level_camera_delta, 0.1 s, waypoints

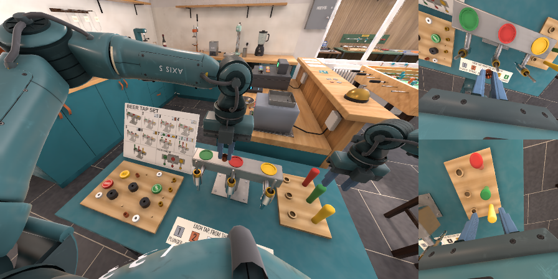R 412 406 254, 0 100 0, 96 0 -29, 46. L 45 286 274, 0 100 -1, 98 0 -22, 14. Base. Head 11 40. Camera 592, 0 64 76, 100 0 0

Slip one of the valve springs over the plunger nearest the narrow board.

R500500500500499500500 L529498490500500499486 B500500500
